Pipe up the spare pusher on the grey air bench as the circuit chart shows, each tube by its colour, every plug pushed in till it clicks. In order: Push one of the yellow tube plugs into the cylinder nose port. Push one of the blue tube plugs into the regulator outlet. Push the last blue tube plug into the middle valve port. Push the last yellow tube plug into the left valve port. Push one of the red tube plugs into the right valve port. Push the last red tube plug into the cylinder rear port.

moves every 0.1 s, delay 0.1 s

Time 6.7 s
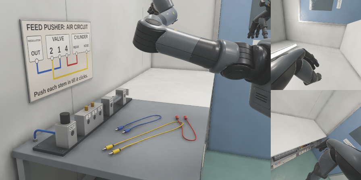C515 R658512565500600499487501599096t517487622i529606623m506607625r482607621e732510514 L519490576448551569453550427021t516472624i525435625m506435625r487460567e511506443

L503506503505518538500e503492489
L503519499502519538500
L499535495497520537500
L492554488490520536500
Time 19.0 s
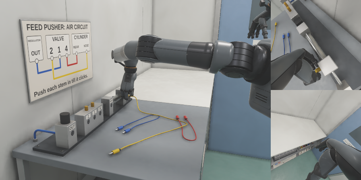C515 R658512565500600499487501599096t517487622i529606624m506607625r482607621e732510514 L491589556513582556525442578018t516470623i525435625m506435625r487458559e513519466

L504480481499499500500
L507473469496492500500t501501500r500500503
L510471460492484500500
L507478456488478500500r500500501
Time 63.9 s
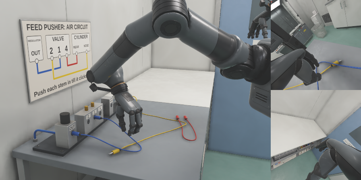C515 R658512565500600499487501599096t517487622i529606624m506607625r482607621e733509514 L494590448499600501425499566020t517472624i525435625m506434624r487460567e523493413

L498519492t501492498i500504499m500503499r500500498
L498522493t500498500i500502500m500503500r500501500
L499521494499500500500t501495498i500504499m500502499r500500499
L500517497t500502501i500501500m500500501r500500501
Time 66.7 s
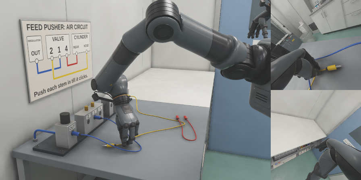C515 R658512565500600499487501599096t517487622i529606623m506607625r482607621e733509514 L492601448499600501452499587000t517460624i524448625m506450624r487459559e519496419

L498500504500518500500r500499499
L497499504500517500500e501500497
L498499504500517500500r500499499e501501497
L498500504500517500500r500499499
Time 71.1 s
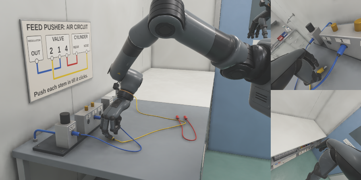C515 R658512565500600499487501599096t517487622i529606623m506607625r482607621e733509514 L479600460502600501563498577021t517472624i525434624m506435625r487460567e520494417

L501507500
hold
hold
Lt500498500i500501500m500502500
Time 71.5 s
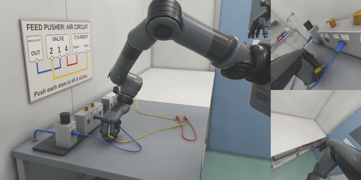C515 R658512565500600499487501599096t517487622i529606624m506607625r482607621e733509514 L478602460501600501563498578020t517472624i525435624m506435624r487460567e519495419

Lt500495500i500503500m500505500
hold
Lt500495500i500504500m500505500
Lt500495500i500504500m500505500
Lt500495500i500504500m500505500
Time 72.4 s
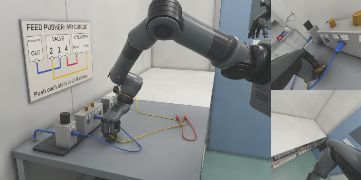C515 R658512565500600499487501599096t517487622i529606624m506607625r482607621e733509514 L478602460502600502563498577009t517467625i525441625m506443625r487460567e519495419

Lt502478493i499506497m500510496r500500497
Lt503473490i499511496m500512495
Lt503475490m500512494r500500497
Lr500500497
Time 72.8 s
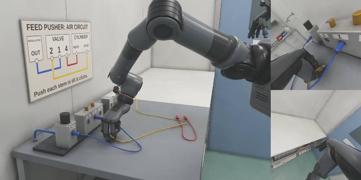C515 R658512565500600499487501599096t517487622i529606624m506607625r482607621e733509514 L479602460502600502563498577006t517465624i525441624m506443625r487460565e519495419

Lr500500497
Lr500500497
hold
L500501499r500500497
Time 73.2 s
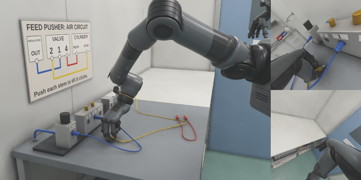C515 R658512565500600499487501599096t517487622i529606624m506607625r482607621e733509514 L479602460502600501563498577006t517465624i525441624m506443625r487460561e519495419

L502494498e504498492
L505485497500498500500
L508475497500488500500t503477491i499511496r500499498
L511470497499478501500
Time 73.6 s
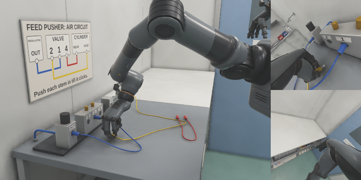C515 R658512565500600499487501599096t517487622i529606624m506607625r482607621e732510514 L480598459502600501560498580006t517464624i525441624m506443625r487460558e521494416

L511471499498476501500
L509476501498478500500r500498499
L505486501499486500500
hold
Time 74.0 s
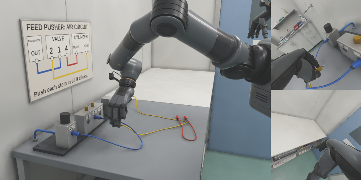C515 R658512565500600499487501599096t517487622i529606624m506607625r482607621e732509514 L484586459500600499531501595006t517465624i525441624m506443625r486458556e522492415

hold
hold
L489502503
L478504507500501499500
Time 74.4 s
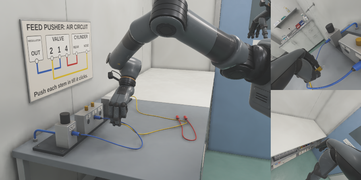C515 R658512565500600499487501599096t517487622i529606624m506607625r482607621e732509514 L484586459500600499530501595006t517465624i525441624m506443625r486457556e522493415

L471505509
L469505510500501500500
L471503509
L476500508500501501500
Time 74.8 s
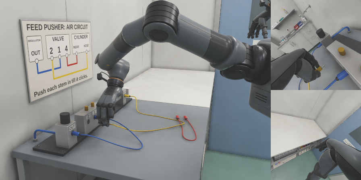C515 R658512565500600499487501599096t517487622i529606624m506607625r482607621e733510514 L471588463501600499531501595006t517465624i525441624m506443625r486457556e518496421

L482499506
L487500504
L490500503500501500500
L491500503
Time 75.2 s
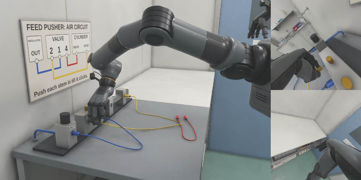C515 R658512565500600499487501599096t517487622i529606624m506607625r482607621e733510514 L464589466501600499532501595006t517465624i525441624m506443625r486457556e515499425

L492500503
L492500503
L491499504
L490500505
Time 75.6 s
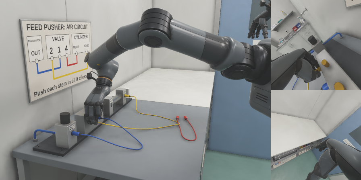C515 R658512565500600499487501599096t517487622i529606624m506607625r482607621e732510514 L460588467501600499532501595006t517465624i525441624m506443625r486457556e514501427

L489500506
L489499507
L491500507501500502500
L492500507502500504500
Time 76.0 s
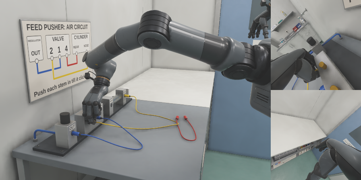C515 R659512564500600499487500599096t517487622i529606624m506607625r482607621e732510514 L459588467502600498531501595006t516464623i525441624m506443625r486457556e513502429

L493499507503501506500
R497501502 L493499505503502508500
L496499503
L499500502
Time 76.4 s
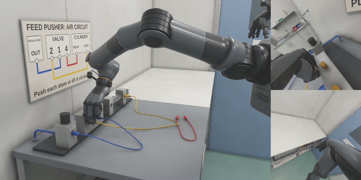C515 R659512564500600499487500599096t517487622i529606624m506607625r482607621e732510514 L459588467494600501532501595006t516464623i525441624m506442625r486457556e514501428

L501500501501500499500
L503500499500500497500
L503500499
hold
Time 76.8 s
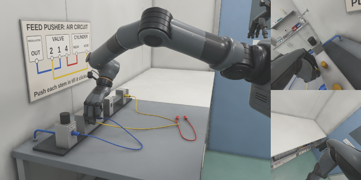C515 R658512565500600499487501599096t517487622i529606624m506607625r482607621e733510514 L459588467495600501532501595005t517463623i525440624m506442625r486457556e515500427

Lt502477491
R500500500 L503500499
Lt501483494i499508497m500509496
Lt500494498i500503499m500503499
Lt500501500i500499500m500499500
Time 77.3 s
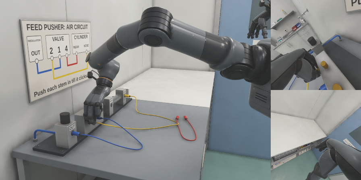C515 R658512565500600499487501599096t517487622i529606623m506607625r482607621e732510514 L459588467495600501532501595005t517464624i525440624m506442625r486457556e515500426

Lt500501500i500499500m500499500
Lt500502500i500498500m500498500
Lt500502500i500498500m500498500
R501499500 L501500501t500506500i501494500m500494500r500501502
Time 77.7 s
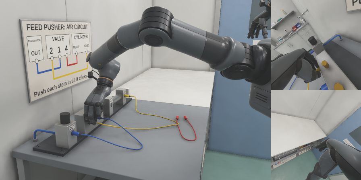C515 R658512565500600499487501599096t517487622i529606623m506607625r482607621e732510514 L460588467496600501532501595010t517466624i525438624m506441625r486457556e515500426

Lt500506499i500495500r500501505
Lt500505500i500498500m500496499r500501505
Lt500502500r500501505
L501498500r500501505
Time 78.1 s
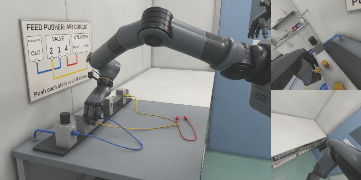C515 R658512565500600499487501599096t517487622i529606624m506607625r482607621e732509514 L460588467496600501532501595020t517472623i525434625m506435625r487458561e515500426

L505489500r500501504
L513479501500501500500r500501504
L527475505500506500500e509491482
L539476512500512499500
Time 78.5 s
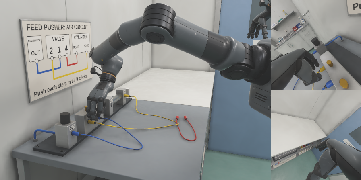C515 R658512565500600499487501599096t517487622i529606624m506607625r482607621e732509514 L464582467496600501534501594020t517472624i525435625m506435624r487459566e516498424

L547482518500519499500
L551489522499524499500
L551495523499526498500
L548498524500528498500
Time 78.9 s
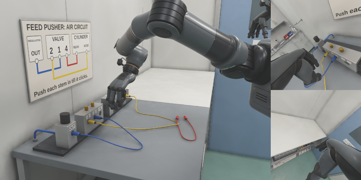C515 R658512565500600499487501599096t517487622i529606623m506607625r482607621e732509514 L485575475497600502561501579020t517472624i525435625m506435624r487460567e521494416

L545501524500528498500
L544503523500528498500e499503500
L543504523499528499500e496505503
L543505524499528499500e494505507
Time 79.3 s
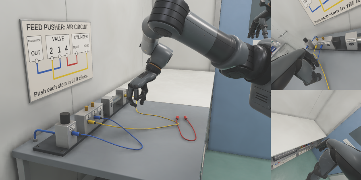C515 R658512565500600499487501599096t517487622i529606624m506607625r482607621e732509514 L505576485500600502589499546020t517472624i525435625m506435624r487460567e522493415

L544506525499528499500
L546506525500528499500
L548510526500528499500
L549514527499526499500
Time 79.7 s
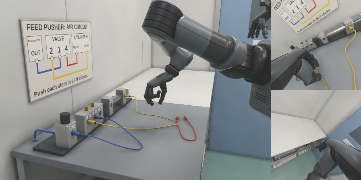C515 R658512565500600499487501599096t517487622i529606623m506607625r482607621e732510514 L525579496501600500600499505020t517472624i525435625m506435624r487460567e518496420

L546519526499521499500
L541522523500516499500
L533520518500509499500
L525516513
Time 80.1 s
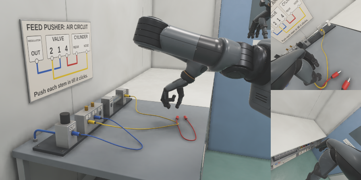C515 R658512565500600499487501599096t517487622i529606624m506607625r482607621e732510514 L545587506502600498597497475020t517472624i525435624m506435624r487460567e512505438

R500500499 L514509507
hold
hold
L500500499
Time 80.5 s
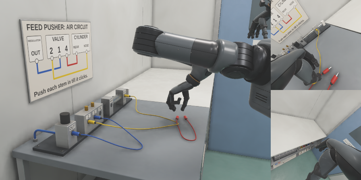C515 R658512565500600499487501599096t517487622i529606624m506607625r482607621e732510514 L550590509502600498597497475020t517472624i525435624m506435624r487460567e510511449

L500502500
L500511504e500503508
L500520507
L500523507501501501500
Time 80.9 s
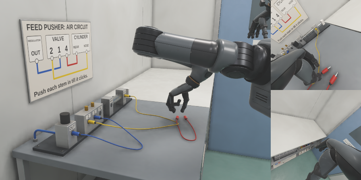C515 R658512565500600499487501599096t517487622i529606624m506607625r482607621e732509514 L550594510503600498597497475020t517472624i525435624m506435624r487460567e510512450

L500521505
L500517502
L500513500
L500507499
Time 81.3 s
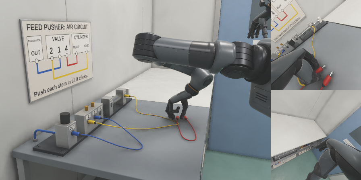C515 R658512565500600499487501599096t517487622i529606624m506607625r482607621e733509514 L550602512502600499597498474020t517472624i525435624m506435624r487460567e510517455

Lt500497500i500502500m500502500
L500504500t500495500i500504500m500504500
Lm500504500
Lt500494500i500504500m500504500
